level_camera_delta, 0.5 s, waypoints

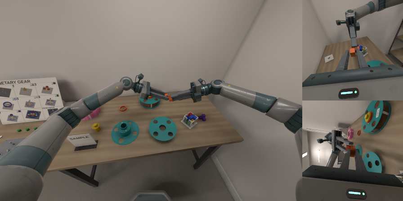R 139 414 494, -95 32 0, 32 95 0, 19. L 95 411 505, 93 36 0, 0 0 -100, 30. Base. Head 0 41. Camera 607, 0 66 75, 100 0 0

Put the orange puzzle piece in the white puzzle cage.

R500500500500500500494 L483494500500500499500 B500500500 E499500
